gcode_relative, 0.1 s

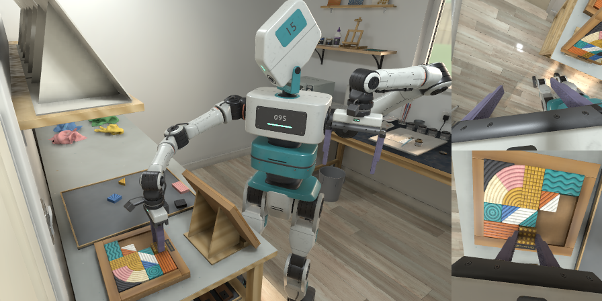R 600 -280 55, -1 0 -100, -56 -83 0, 46. L 340 281 382, 0 0 -100, 0 -100 0, 128. Base. Camera 1264 307 804, -82 -40 -41, -44 90 1

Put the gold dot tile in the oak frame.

T1 G91 G1 X0.9 Y0.7 Z-1.9 A0.0 B0.0 C0.0 S36.1
